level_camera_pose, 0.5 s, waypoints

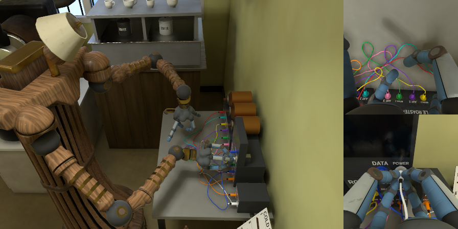R 251 1123 972, 99 16 -4, -14 70 -70, 6, tips 0 -15 178, 14 1 178, 0 12 178, -11 1 178. L 26 1189 1285, 0 100 0, -74 0 68, 23, tips 0 21 163, 144 0 159, -1 -21 162, -144 0 159. Base. Camera 1328, -3 64 77, 100 5 0
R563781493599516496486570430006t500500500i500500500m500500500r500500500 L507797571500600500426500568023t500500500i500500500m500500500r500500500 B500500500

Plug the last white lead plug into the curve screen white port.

R567782493598517496485570430000t500536470i449500451m500450451r550500449 L507797571500600500426500568024i502500498m500499499r498500498
